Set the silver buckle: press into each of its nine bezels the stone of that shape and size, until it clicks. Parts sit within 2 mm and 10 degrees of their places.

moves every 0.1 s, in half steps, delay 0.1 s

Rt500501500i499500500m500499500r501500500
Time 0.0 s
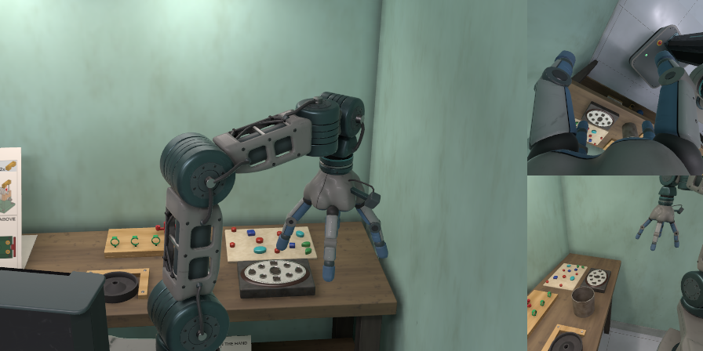C525 R532674554500600500401500516160t500407658i593500658m500593658r407500658e473618516

R499500506t500512500i488500500m500488500r512500500
R498500515
R499500516t500511499i489500499m500489499r511500499
Rt500510499i490500499m500490499r510500499
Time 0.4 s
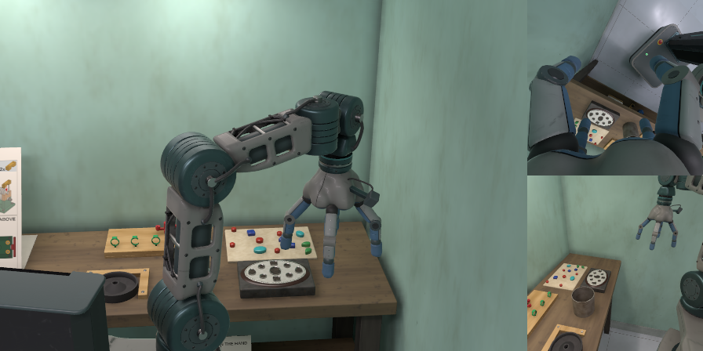C525 R532674556500600500401500516146t500418658i583500658m500583658r417500658e474618516

Rt500511500i489500500m500489500r511500500
R500500500t500513500i488500500m500488500r512500500
Rt500513500i488500500m500488500r512500500
Rt500512500i488500500m500488500r512500500
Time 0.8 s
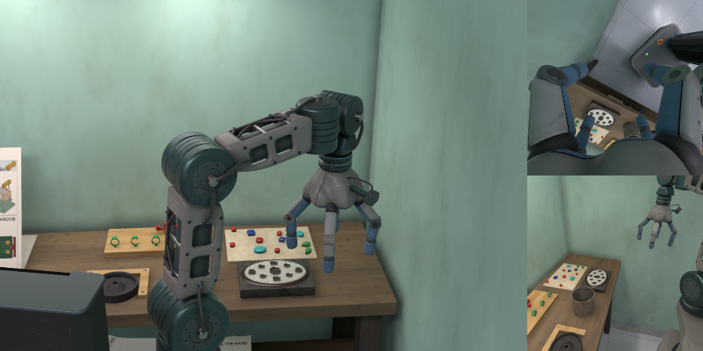C525 R532674556500600500401500516116t500434657i569500658m500569658r431500658e474618517

Rt500512500i488500500m500488500r512500500
Rt500512500i488500500m500488500r512500500 B503500500
Rt500512500i488500500m500488500r512500500 B514500500
Rt500512500i488500500m500488500r512500500 B529500500
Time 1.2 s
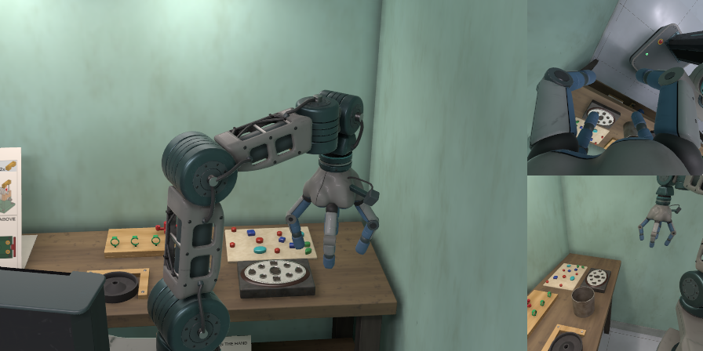C525 R532674557500600500401500516091t500447657i557500658m500557658r443500658e474618517

Rt500512500i488500500m500488500r512500500 B539500500
R500500504t500512500i488500500m500488500r512500500 B539500500
Rt500512500i488500500m500488500r512500500 B530500499
Rt500512500i487500500m500487500r513500500 B515500499
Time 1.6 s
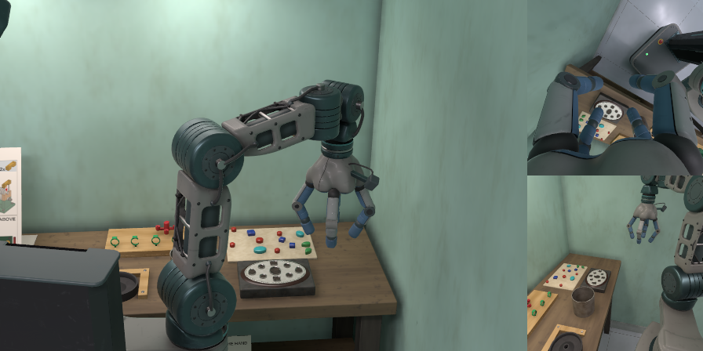C525 R535674575500600500401500516059t500464658i541500658m500541658r459500658e477618535

Rt500512500i487500500m500487500r513500500
Rt500505500i487500500m500487500r513500500
Rt500505500i494500500m500494500r506500500
Ri494500500m500494500r506500500
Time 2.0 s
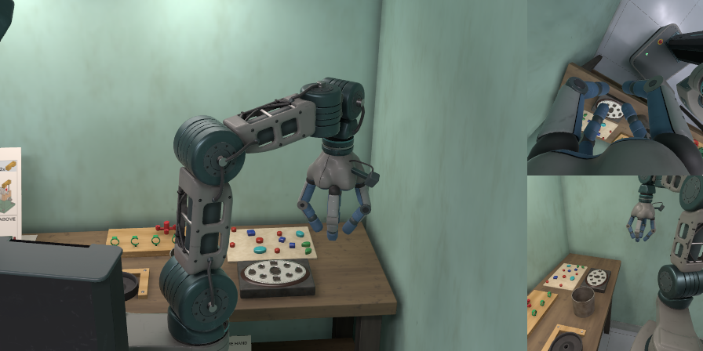C525 R535674575500600500401500516036t500473658i528500658m500528658r472500658e477618536

Rt500505499i494500498m500494498r506500498
Rt500501500i497500500m500497500r503500500
Ri499500500m500499500r501500500
hold
hold
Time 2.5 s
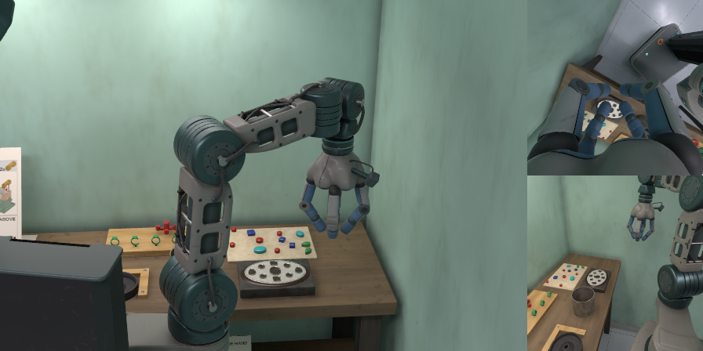C525 R535674575500600500401500516028t500476657i524500657m500524657r476500657e477618536

R501502503
R505508522502504501500
R512520557502510501500
R519536599502518504500
R520552635502524504500e544514593
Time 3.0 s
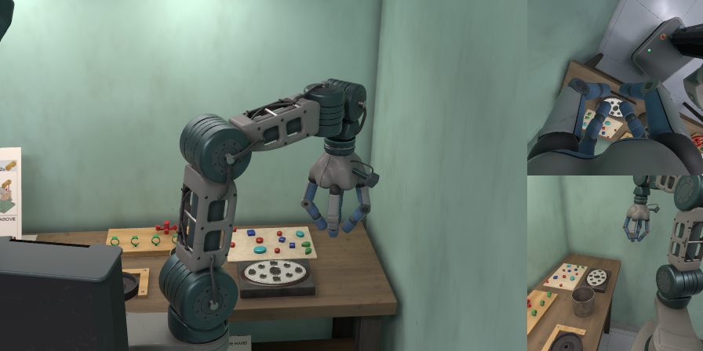C525 R536677583499600501402499521028t500476658i524500657m500524657r476500657e479618539

R514568664502530504500e542522618
R502582683502534501500e537530631
R488594683500536500500e523538637
R474598672499534497500e507542636
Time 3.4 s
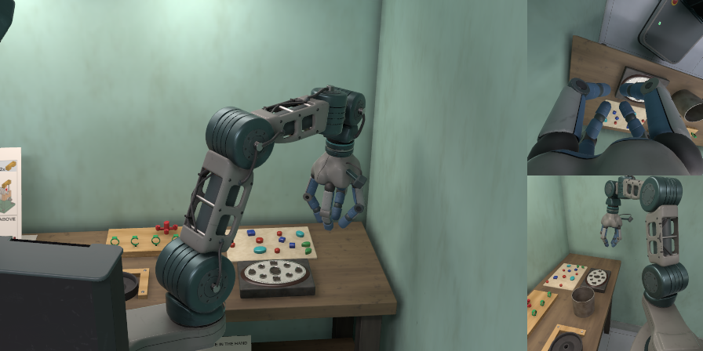C525 R539693618496600502409495542028t500476658i524500657m500524657r476500657e489623562

R463596654497530493500e493544625
R462584622497526493500e484540605
R467564588499520494500e480530577
R478538550500512496500
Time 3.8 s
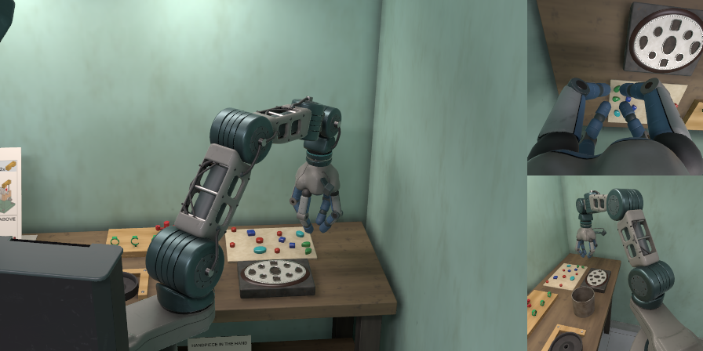C525 R531712647498600500420498560028t500476658i524500657m500524657r476500657e490633589

R490516520
R498502503
hold
hold
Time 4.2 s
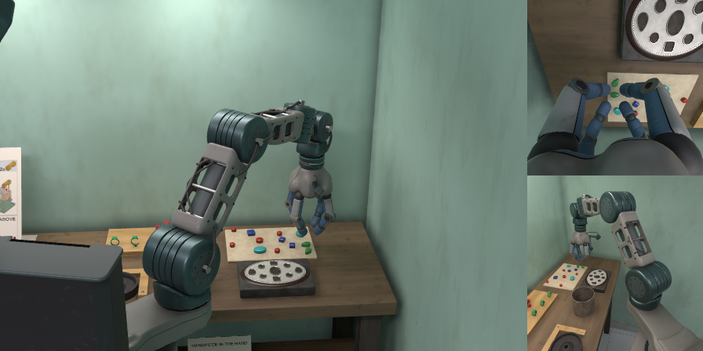C525 R530716652500600500422500563028t500476658i524500657m500524657r476500657e488635595

R500514500
R498528499
R497542501498500499500
R497550501
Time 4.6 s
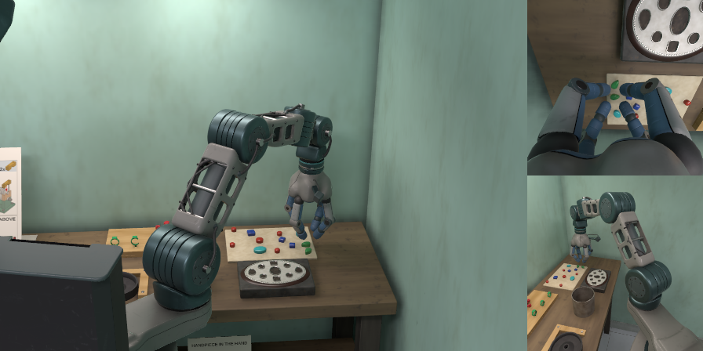C525 R529720652500600500422500563028t500476658i524500657m500524657r476500657e488636595

R497548501
R498540499
R500528500
R500520500
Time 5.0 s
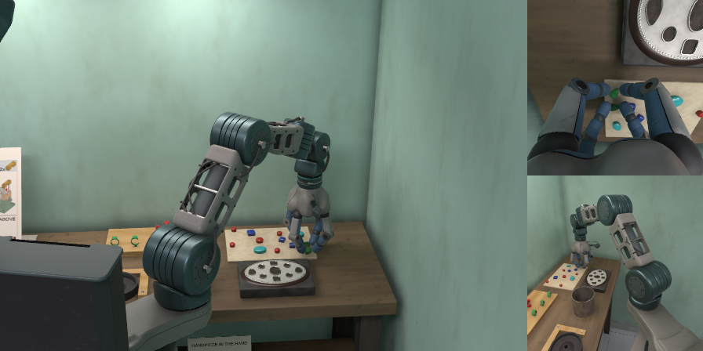C525 R529730652500600500422500563028t500476658i524500657m500524657r476500657e489638598

R500510500
R501504498
hold
Rt500505500i495500500m500495500r505500500
hold
Rt500505500i495500500r505500500
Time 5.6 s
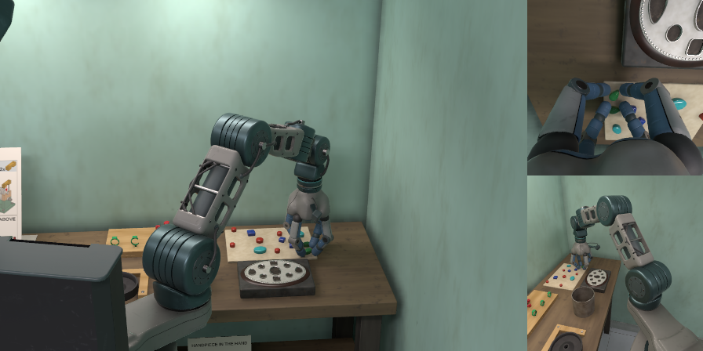C525 R529731652500600500422500563027t500477658i523500657m500523657r477500657e489638598

Rt500505500i495500500m500495500r505500500
Rt500505500i495500500m500495500r505500500
Rt500505500i497500500m500495500r501500500
Rt500500499i500500499m500495500
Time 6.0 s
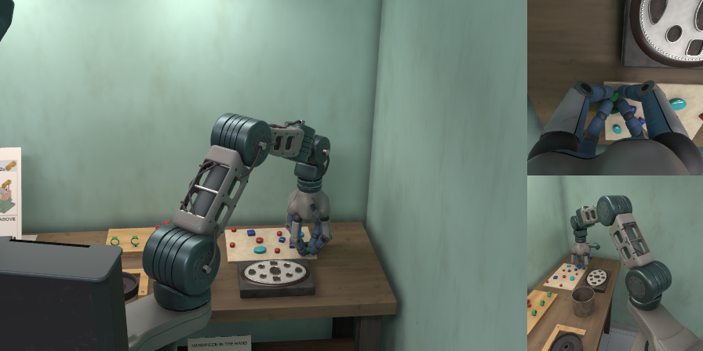C525 R529730652500600500422500563014t500483658i518500658m500516658r482500658e489638598

Ri500500499m500495500r500500499
Rm500495500
Rt500503499i497500499m500498499r503500499
Ri496500498r504500498
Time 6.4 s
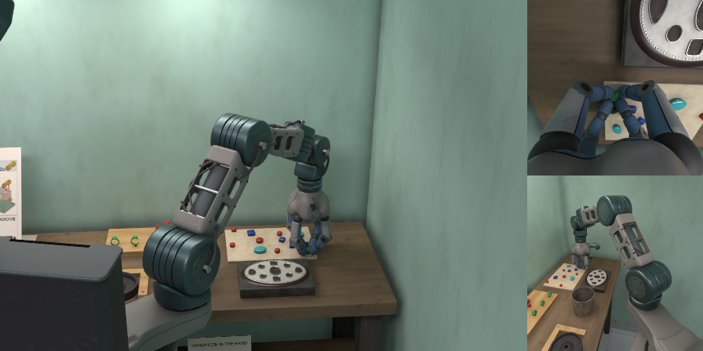C525 R529731652500600500422500563011t500483657i519500658m500512658r482500658e489638598

Ri496500499
hold
Rm500498499
hold
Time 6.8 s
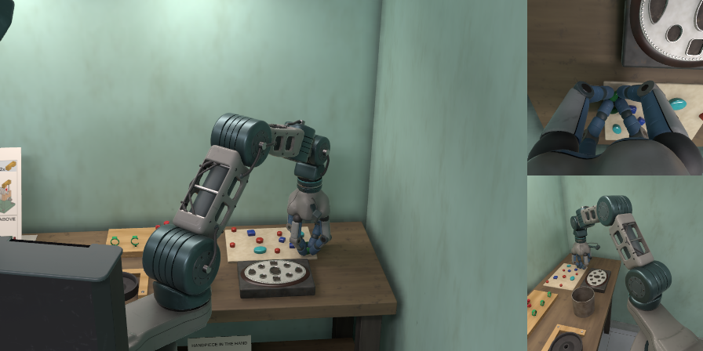C525 R529731652500600500422500563010t500484657i517500657m500513657r482500657e489638598

R498504499
R494500494500502500500
R491498488500506500500
R492498490500520500500
R496498495500532500500
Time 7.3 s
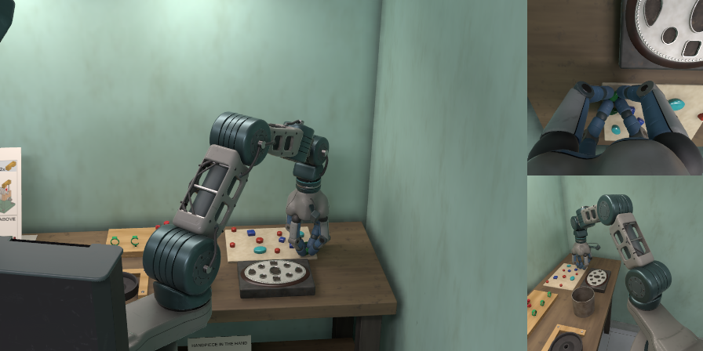C525 R528731650500600500423500564010t500484657i517500657m500513657r482500657e489637597

R498500499500536500500r502499500
R500502500500538500500r501499500
R500502500500538500500r500499500
R500502500500538500500r500499500
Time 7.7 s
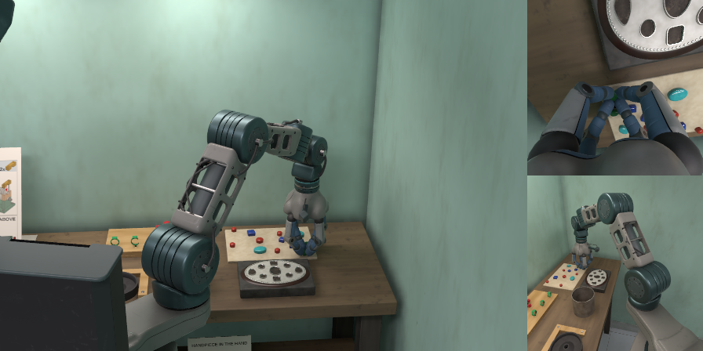C525 R528730650501600500442500582008t500485657i516500657m500512657r484500657e488636597

R500502500500538500500
R500502500500538500500
R500502500500536500500
R500502500500536500500
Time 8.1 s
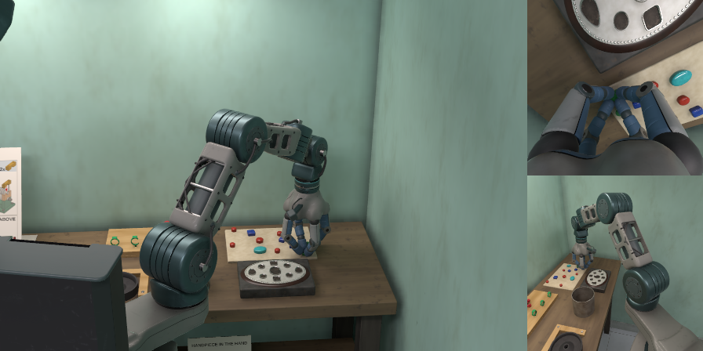C525 R528730650501600500468500595008t500485657i515500657m500512657r484500656e487636597

R500502500499538502500
R498500499499538502500
R498502499500538500500
R500502500500538500500
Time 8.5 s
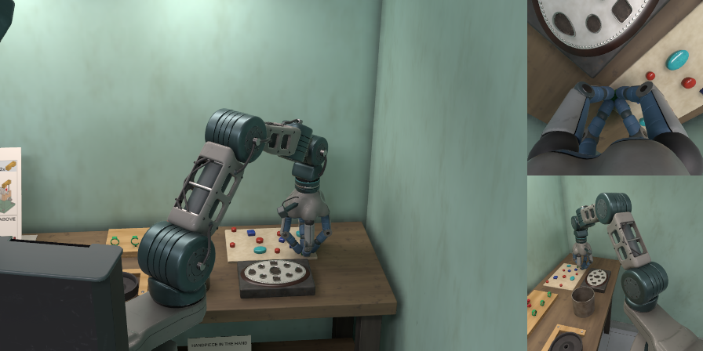C525 R528730650500600500495500600008t500485657i515500657m500512657r484500657e487636598

R501502498500538500500
R501502498500538500500
R498500499500538500500
R500502500500538500500
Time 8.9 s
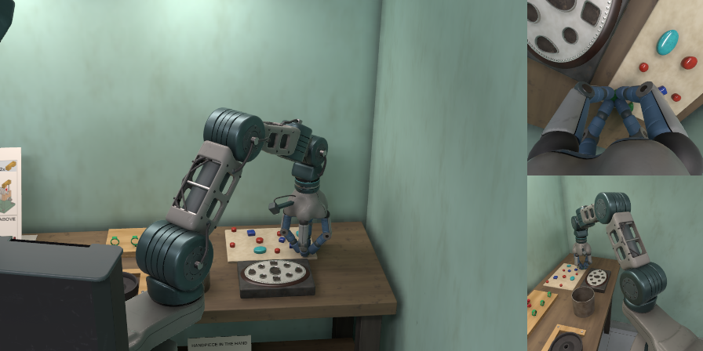C525 R528730650500600500526500596008t500485657i515500657m500512657r484500657e486636599

R500502500500536500500
R500502500500536500500
R500502500500538500500
R500502500500538500500
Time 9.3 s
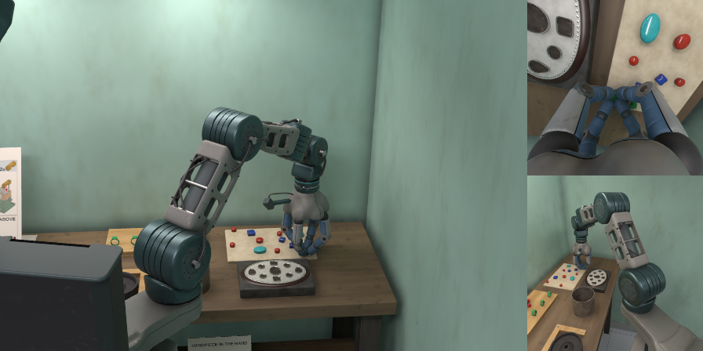C525 R527730650500600500552500585008t500485657i515500657m500512657r484500657e485636599

R500502500500538500500
R500502500500538500500
R500502500500538500500t500502499m499498499r502499500
R500502500500536500500
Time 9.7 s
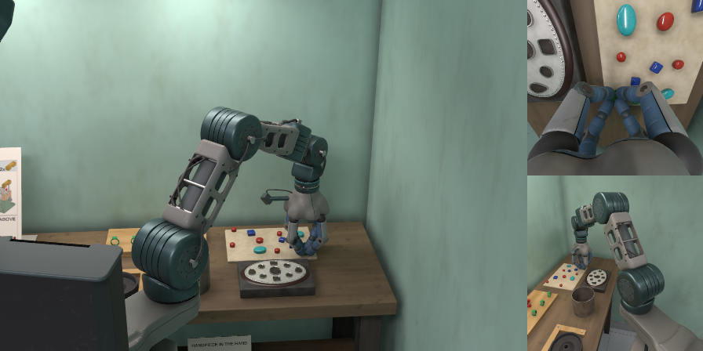C525 R528730650500600500572500570008t500485657i515500657m500512657r484500657e484636600

R498502499500536500500
R498502499500536500500
R500502500500534500500
R500502500500528500500t500501500m500499500r500499500
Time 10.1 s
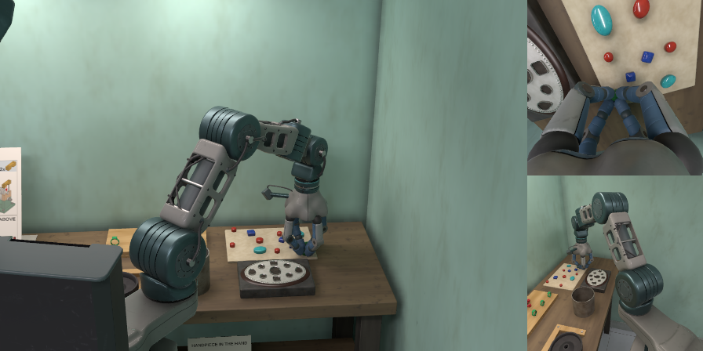C525 R527730650501600500589500545008t500485657i515500657m500512657r485500657e483636600

R500500500500516500500
Rt500499500i501500500m500501500r499500500
R500498500t500497500i504500500m500503500r497500500
R500494500t500494500i506500500m500506500r494500500
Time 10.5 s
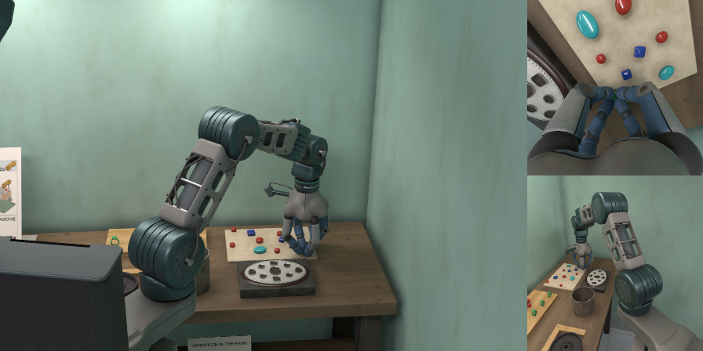C525 R527730650501600500593500536009t500484657i516500657m500512657r484500657e483636600

R500484500t500493500i507500500m500512500r492500500
R500472500m500509500r494500500
R500458500
R500448500
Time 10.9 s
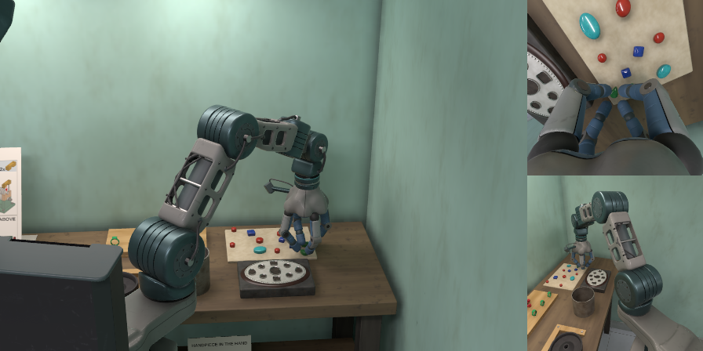C525 R527726650500600500593500536026t500477657i522500657m500522657r477500657e482634599

R499452502
R500466500
R500482500
hold
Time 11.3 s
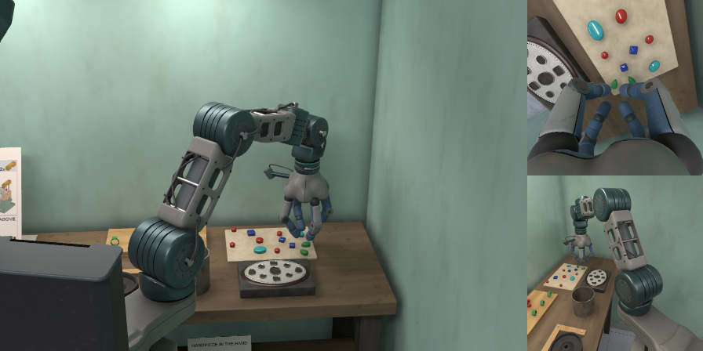C525 R527717650501600500593500536027t500477657i523500657m500523657r476500657e481633598

hold
hold
R490500501t500504500i497500500m500496500r504500500
R479500503500498500500
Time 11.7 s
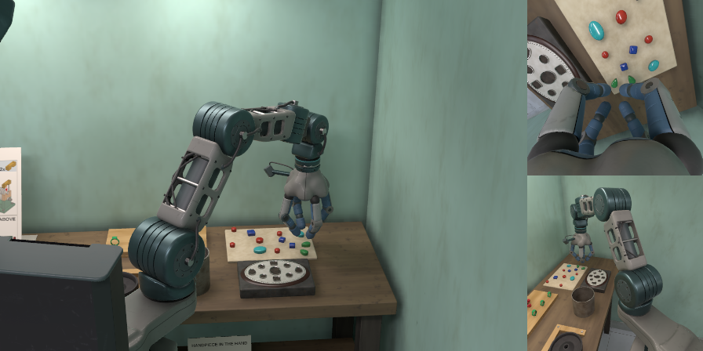C525 R527717650500600500593500536027t500477657i523500657m500523657r476500657e481633598

R464502506500490500500
R452502505502484501500i498500499m500498499r502500499
R445502506502482501500t500501499i498500499m500498499r502500499
R445502506500484500500t500501500i499500500m500499500
